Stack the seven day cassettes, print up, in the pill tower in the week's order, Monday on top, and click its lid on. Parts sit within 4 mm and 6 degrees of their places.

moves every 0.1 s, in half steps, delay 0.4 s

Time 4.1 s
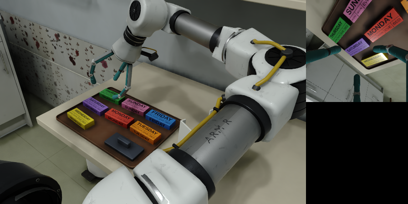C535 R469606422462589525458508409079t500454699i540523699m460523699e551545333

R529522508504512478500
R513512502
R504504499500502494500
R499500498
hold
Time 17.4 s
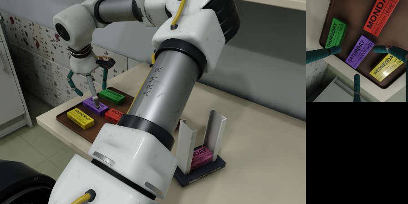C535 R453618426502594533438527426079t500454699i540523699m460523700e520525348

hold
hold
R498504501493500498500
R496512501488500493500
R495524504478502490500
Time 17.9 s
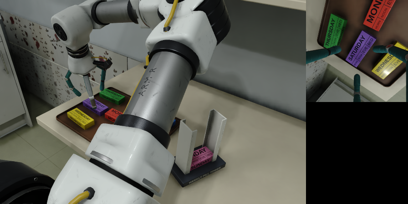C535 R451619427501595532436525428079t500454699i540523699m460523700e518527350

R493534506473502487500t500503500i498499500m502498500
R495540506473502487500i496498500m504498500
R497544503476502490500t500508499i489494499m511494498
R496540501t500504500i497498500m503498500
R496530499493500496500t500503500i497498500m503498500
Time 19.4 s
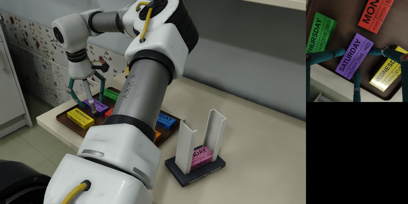C535 R451630427510599512437516424054t500466700i528517700m471517700e507537359

Rt500520495i481486493m519486494
hold
Ri489487495m511487495
hold
hold
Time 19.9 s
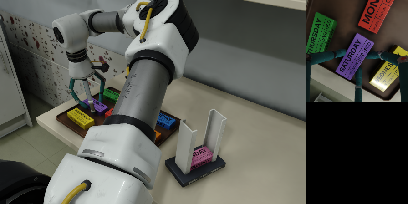C535 R451630427510599512437516424039t500468699i517516697m482516697e507537359

R498484499502500501500
R499466498505500503500
R506442492514498506500
R516426483525494507500
R541418463536482508500
R566416441543472504500e623424393
R592418421546462499500e640428367
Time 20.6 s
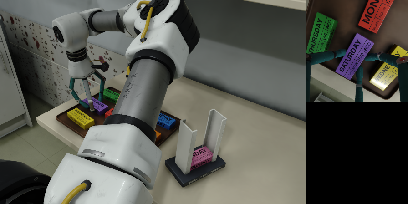C535 R451629427510599513437516424037t500468699i515515697m485515697e508536358

R608422406543456492500
R615428402537454483500
R618432399528454475500
R620436403518456468500e604490349
R620436405508458462500e586496352
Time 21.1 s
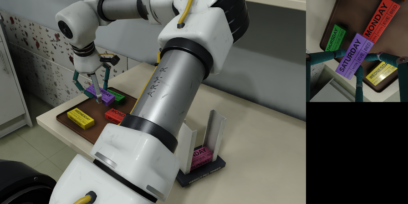C535 R460613421503593536446532422037t500468699i514515697m485515697e526522342

R620438405500458456500
R620440405492458457500
R621442406484458459500
R623444408477456465500e559544372
R626448409469454472500e551552383
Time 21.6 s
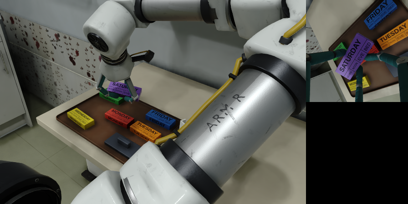C535 R484599403502584555478554419037t500468699i514515697m485515697e550516310

R626452411460454483500e546556399
R623462416452454493500e538558429
R617470424449456502500e528550454
R602484435450460508500e522542475
R584496446457466510500e516534491
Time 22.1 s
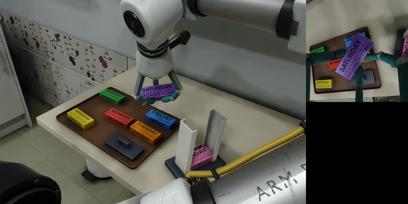C535 R510588384509587548517546413037t500468699i514515697m485515697e563522283

R558510462469476509500e513528496
R534520475481484506500
R515518487
hold
hold
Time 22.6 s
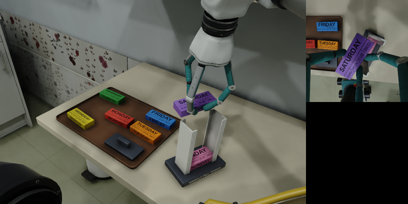C535 R530584368499598522541520411037t500468699i514515697m485515697e568531273

hold
R496498499
hold
R496500499
R496504499
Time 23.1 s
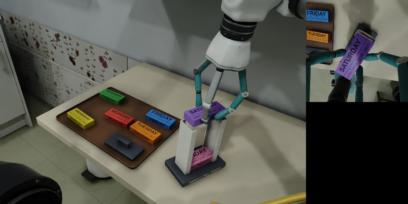C535 R537587363494599510549512413037t500468699i514515697m485515697e569534273

R498510499
R498518499
R498520499
hold
hold
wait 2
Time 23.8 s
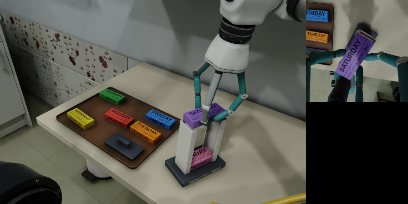C535 R536589363494599511549512413037t500468699i514515697m485515697e570535273

R498510501
R498522501
R498544499
R498564499
R498582499e512534492
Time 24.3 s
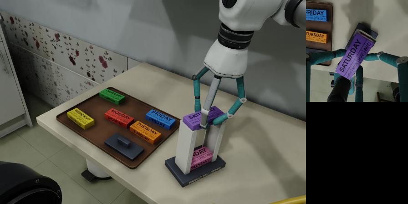C535 R536591363494599511549512413037t500468699i514515697m485515697e570536273

R498592499e512532490
R498592499
R496586499
R496574499
R498560499501498502500
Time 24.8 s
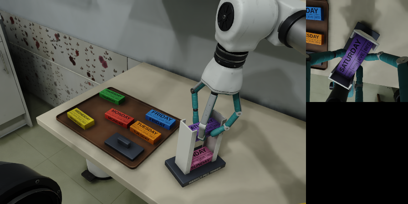C535 R537602363494599510549512413037t500468699i514515697m485515697e571539273

R498544499
R498530499i490488496m510488496
R498518499t500513497i496492498m503492498
R498506499t500502499i509499501m491499501
Rt500495501i517504503m483504503
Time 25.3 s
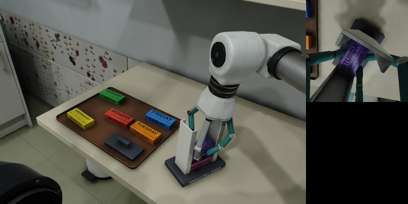C535 R536618363494599510549512414037t500468699i514515697m485515697e573545273

Rt500494501i519504503m482504503
Rt500495501i515503502m485503502
Rt500498500i505501500m496501500
Ri499500500
Rm501499499
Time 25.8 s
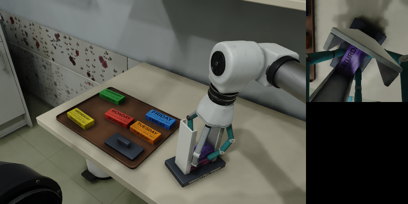C535 R536622363493599511549513414054t500464700i527518699m473518699e574547272

R498488499
R498472499
R499444498e494484495
R499410496e490470495
R500378494e487460491
R500356492e484456496
R500354494501502498500e484456496
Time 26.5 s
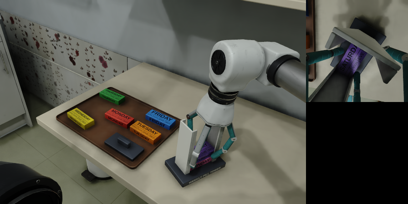C535 R536620363493599511549513414064t500461700i533519700m467519699e574547272

R497368497503504497500e485460498
R488392510512510492500t500498500i502501500m498502501e483460499
R474416526525520484500
R461440545538530481500t500495500i504502500m496503500
R450460556548538478500i504502500e490478503
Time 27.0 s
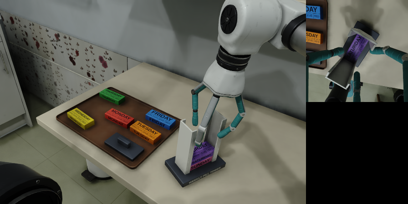C535 R537598362493599511549513414064t500461700i533519700m467519699e571539271

R444484566551542483500t500496500i504502500m496502500e494488516
R443508575552548491500
R443536583547552503500t500498500i502501500m498501500
R442560588540556517500
R445582589529558529500
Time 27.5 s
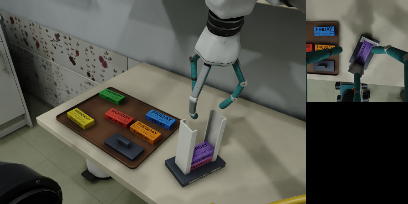C535 R534581369506596528538524411073t500456700i537521700m463522700e568531271

R445600589518560539500e489504597
R447610590504560543500e482512618
R448614592494558543500e474518631
R451608589485554540500
R455598580480548533500
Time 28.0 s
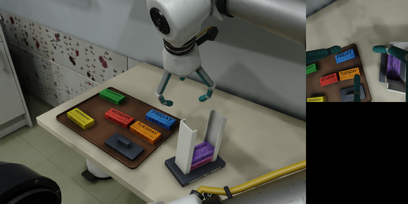C535 R524588387519584550505550414079t500454700i540523700m460523700e566527282

R463580565480540525500
R472560548484530517500
R482536530489518512500
R489518514495510506500
hold
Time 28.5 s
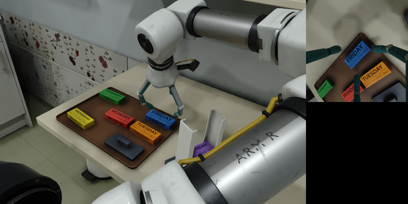C535 R514610404513591540458542419079t500454700i540523700m460523700e560530308

hold
hold
hold
R498502501494500500500
R499510502488500501500
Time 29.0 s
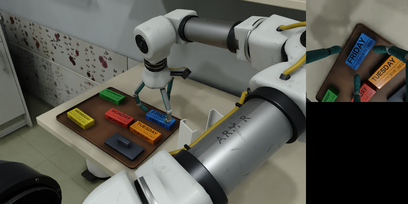C535 R511619410511595531444531423079t500454700i540523700m460523700e557534319

R497522505480500502500
R498534507473500502500t500503500i497499500m502498500
R498542507473500502500t500503499i496498499m504497499
R497544505480500502500t500509498i489494498m511494498
R498538501488500501500t500504500i497498500m503499500
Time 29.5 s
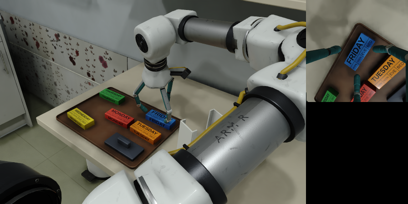C535 R511620410510596528444529422079t500454700i540523700m460523700e556534320

R498528501494500500500t500503500i497498500m503499500
R498516499t500509500i490494499m511494499
Rt500501501i501500501m500500501
Ri504502501m496502501
Rt500499500i499499501m500499501
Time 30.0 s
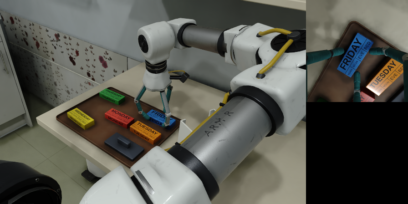C535 R511629410509599514443516419064t500461699i532519699m467519699e553539328

Ri491495500m509494500
Ri490494500m510494500
Rt500502500i499499500m501499500
Rt500509498i494496497m506496497
Rt500516497i486491495m514491495
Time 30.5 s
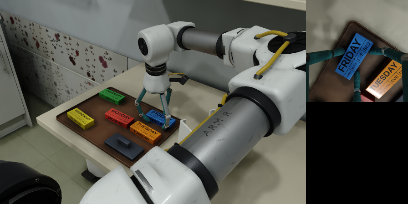C535 R511630410509599513443516419060t500463700i531518700m469518700e553540329

Rt500519496i481488493m519488493
Rt500518496
Rt500521496i486487495m514487495
Rm511488496
Ri490488496
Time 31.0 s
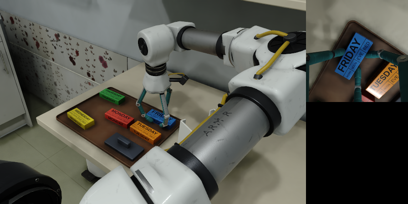C535 R511630410509599513443516419040t500465699i518514698m482514698e553540329

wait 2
R498482499502500499500
R499464496506500500500e504482484
R501434489518496497500
R506412477529490494500
R514398456540478486500
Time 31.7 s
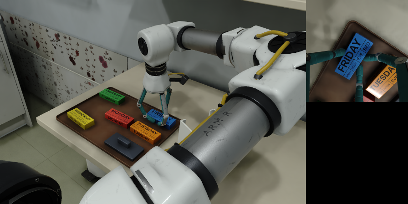C535 R511630410509599513443516419034t500466699i512514697m488514696e553540329

R524394439544466481500
R533396422542456473500
R539396412534448467500
R542398407520444461500e538486353
R544398408506442457500e528492367
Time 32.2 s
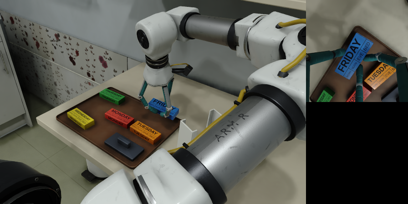C535 R512616408512595529450531419034t500466699i512514697m488514697e556533319

R546404407492442457500e520498382
R546410409481444462500e516506397
R550422413469444472500e515514414
R551434416460444485500
R548454423452446499500
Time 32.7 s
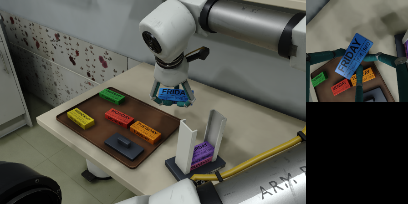C535 R521595392518584551491553416034t500466699i512514697m488514697e565528290

R546474430447450511500
R543494440447456520500
R539508447452462522500
R528522461463472517500
R517530474476482511500
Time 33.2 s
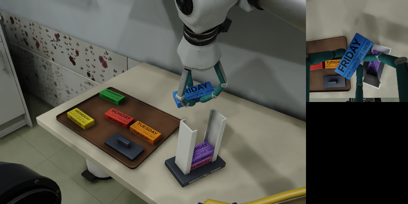C535 R531582374512592537531532411034t500466699i512514697m488514697e568530273

R505524488
hold
hold
hold
hold
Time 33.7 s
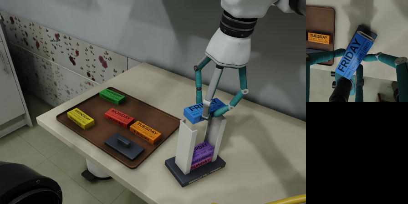C535 R537586363495599512548513413034t500466699i512514697m488514697e570536274

R498502499
R496506499500498500500
R496516499e501506498
R496520499e503508495
R498518499e502506493
Re502506493
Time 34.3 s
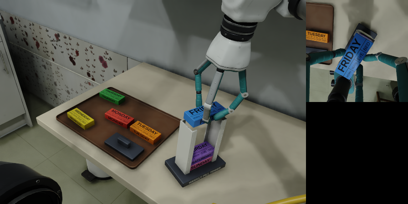C535 R537587363494599511549512413034t500466699i512514697m488514697e570537274

hold
hold
hold
R498510499
R498524499
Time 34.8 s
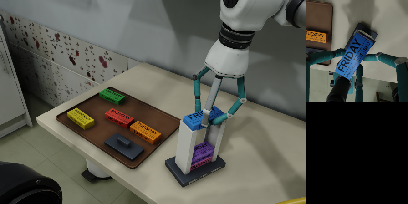C535 R537591363494599510549512414034t500466699i512514697m488514697e571537274

R498550499
R498570501
R496586501
R496590499
R498582499e510532493
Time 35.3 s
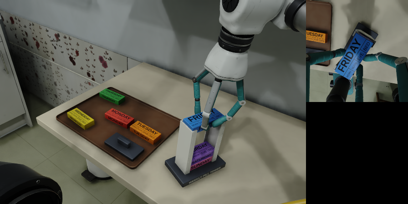C535 R537592363494599510549512414034t500466699i512514697m488514697e571538273

R498570499e507526496
R498552499e505516494
R496538499i490488496m510489496e505516496
R498520499t500514497i497492498m503493498
Rt500503499i510500501m489500501
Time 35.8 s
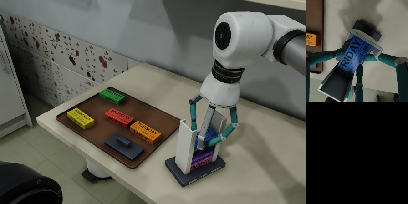C535 R537610363494599510549512414034t500466699i512514697m488514697e573544273

Rt500496501i520505503m480506503
Rt500495501i521506503m479506503
R498496499i517504502m485504502
R498496499t500498500i505501500m495500500
Ri500499500m500499500
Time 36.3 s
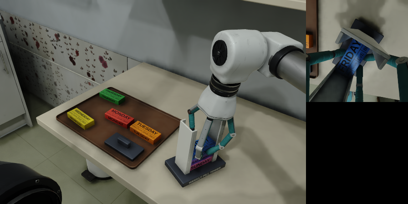C535 R537616363494599510549512414036t500466699i513515697m487515697e574546272

Ri497499500
R498488499t500501500
R498474499m501500500
R498446499
R499416496
R499388496e490466495
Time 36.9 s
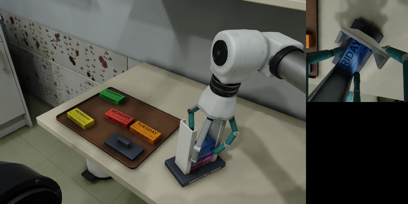C535 R537616363494599510549512414065t500461700i534519700m466519700e574546272

R500372494e485458500
R497376497502502499500t500499500i501501500e485458500
R490394503504504499500
R472420519513510494500t500497500i502501500m498501500
R450444542522518491500
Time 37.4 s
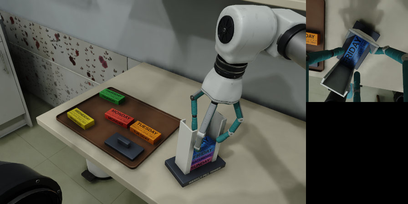C535 R537603362494599511549512414064t500462700i533519700m467519700e573543272

R425464566536526487500t500496500i504502500m496502500
R404480586546532487500m497502500e480456531
R391498598552538491500t500496500i504502500m496502500e474454547
R383512607551540498500e467448566
R383528613546540507500i502501500m498501500e463454586
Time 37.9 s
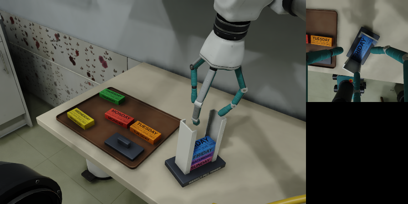C535 R533585366498598519544518412068t500459700i535520700m465520700e570535273

R386538615539540518500i501501500m499501500
R387548614529540527500
R391558613522540533500
R393564612513540538500e448500630
R393568612507538538500e441510634
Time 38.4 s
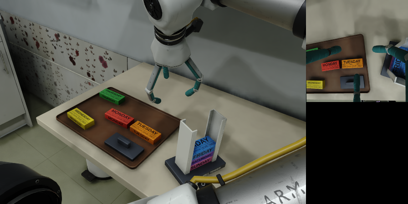C535 R514586389511587547522544413078t500454700i539522700m461522700e564524285

R396568614498538536500e430518639
R396570614491538534500e421532644
R396572616484540530500e411542645
R398572613481540526500e400552642
R404568605477536521500
